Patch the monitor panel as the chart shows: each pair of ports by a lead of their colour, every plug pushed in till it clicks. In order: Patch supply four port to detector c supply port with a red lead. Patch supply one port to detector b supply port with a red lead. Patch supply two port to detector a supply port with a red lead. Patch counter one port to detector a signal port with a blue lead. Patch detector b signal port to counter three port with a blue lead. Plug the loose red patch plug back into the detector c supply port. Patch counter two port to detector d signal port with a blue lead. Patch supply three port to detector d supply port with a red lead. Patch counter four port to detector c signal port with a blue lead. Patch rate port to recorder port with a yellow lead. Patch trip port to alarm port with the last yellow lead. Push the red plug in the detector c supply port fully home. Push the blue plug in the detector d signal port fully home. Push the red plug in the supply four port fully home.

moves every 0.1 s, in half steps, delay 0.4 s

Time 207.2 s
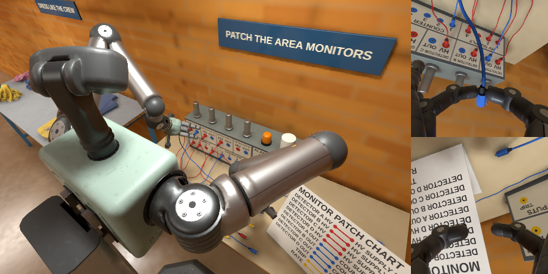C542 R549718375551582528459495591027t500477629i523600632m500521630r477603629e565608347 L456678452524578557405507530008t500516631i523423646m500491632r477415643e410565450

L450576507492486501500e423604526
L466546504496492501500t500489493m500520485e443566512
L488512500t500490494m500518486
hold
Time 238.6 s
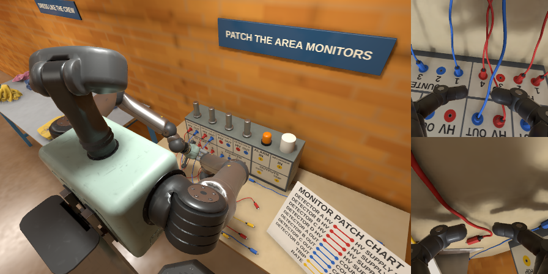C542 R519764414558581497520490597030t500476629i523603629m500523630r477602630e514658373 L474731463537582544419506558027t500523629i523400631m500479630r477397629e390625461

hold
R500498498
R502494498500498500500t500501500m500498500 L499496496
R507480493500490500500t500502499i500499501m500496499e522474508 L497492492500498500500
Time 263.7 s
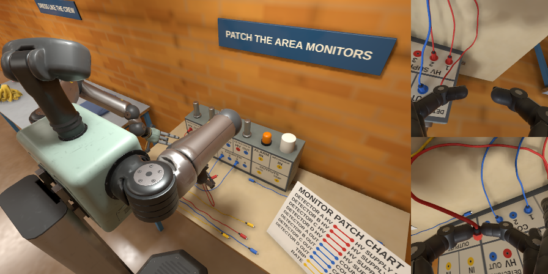C542 R486730425543581540446489583008t500483629i523583643m500509632r477575646e509622396 L420716483524582552406505535027t500523629i523400631m500478630r477397629e342618475

R521496584497480496500t500519486m500472476
R527506574497484496500e512510490
R531516562498490498500e512526488
R533522547500496500500e505520495
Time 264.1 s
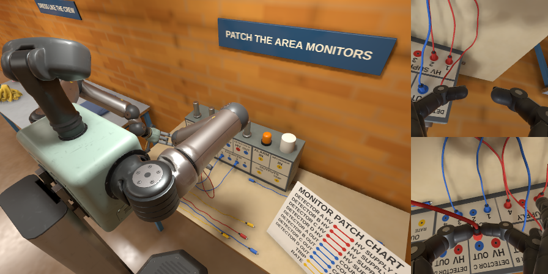C542 R482723444532581549423491564008t500483629i523579645m500509632r477577646e514615394 L420716483524582552406505535027t500523629i523400631m500478630r477397629e342618475

R527522536e500520498
R518516521e501522496
R509508507t500518487m500473478
Rt500515490i500498501m500478484r500498500
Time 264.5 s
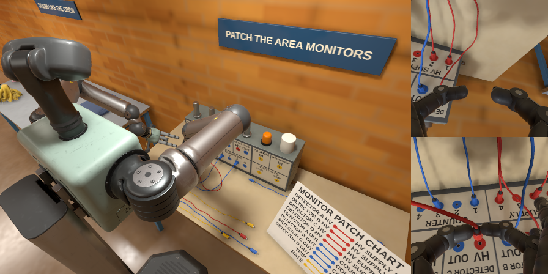C542 R488726460529582550418495556008t500483629i523577646m500509632r477578646e516616393 L420716483524582552406505535027t500523629i523400631m500478630r477397629e342618475

Rt500513493i500496501m500480487r500497501
Rt500511494i500498501m500483489
Ri500500499r500500499
Ri500502499r500501499
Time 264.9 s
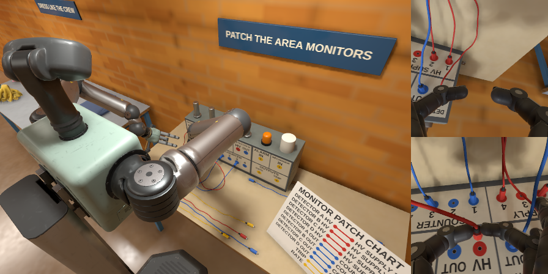C542 R491729465529582550417495556008t500483629i523577646m500509632r477577646e516620392 L420716483524582552406505535027t500523629i523400631m500478630r477397629e342618475

hold
hold
hold
R507492505502498500500i500502500r500502500
R513488514
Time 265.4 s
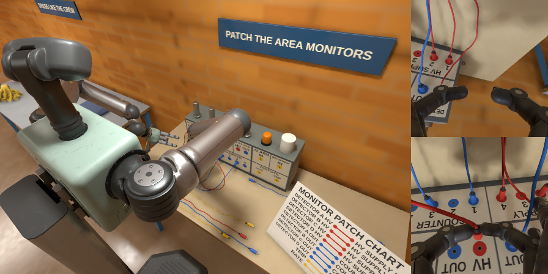C542 R491729465529582550417495556008t500483630i523575646m500509632r477575646e516620392 L420716483524582552406505535027t500523629i523400631m500478630r477397629e342618475

R518486519502498498500
R518488521504498497500
R518490519
R515494514
R507496507
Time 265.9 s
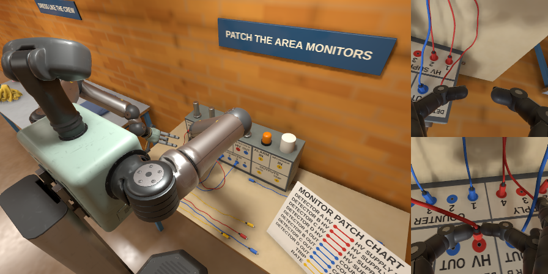C542 R493728467529581551417495555008t500483630i523578645m500509632r477578645e516619392 L420716483524582552406505535027t500523629i523400631m500478630r477397629e342618475

hold
Ri500501499
hold
hold
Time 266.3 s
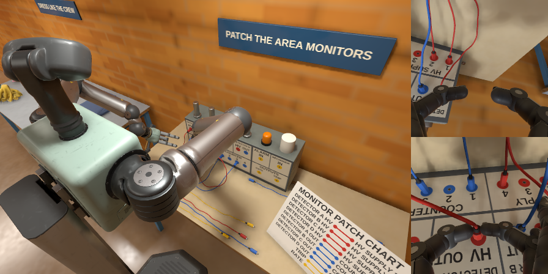C542 R496726471529580552416495555008t500483630i523578646m500509632r477578645e516618392 L420716483524582552406505535027t500523629i523400631m500478630r477397629e342618475

R502500498i500499500
hold
R502500500
R503500504
R505498505
R503496506
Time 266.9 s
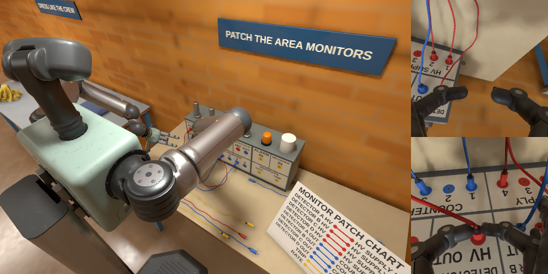C542 R496726472529580552416495554008t500483630i523578645m500509632r477578645e516618392 L420716483524582552406505535027t500523629i523400631m500478630r477397629e342618475

R503496504
Rt500507497m500491495
Rt500508497m500489494
Rt500509495m500487491
